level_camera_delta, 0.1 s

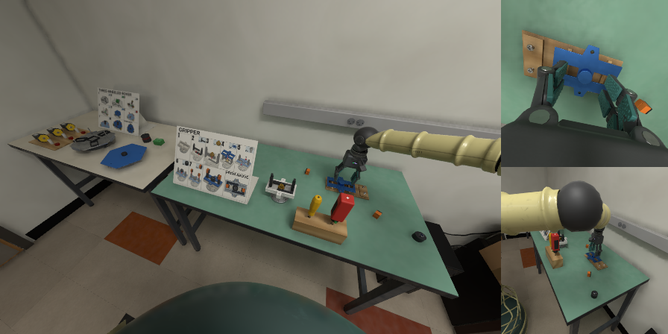R 467 588 587, 0 100 1, -94 0 35, 66. Base. Camera 658, 0 66 75, 100 0 0

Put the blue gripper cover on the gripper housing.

R499507500499499500500 B500500500
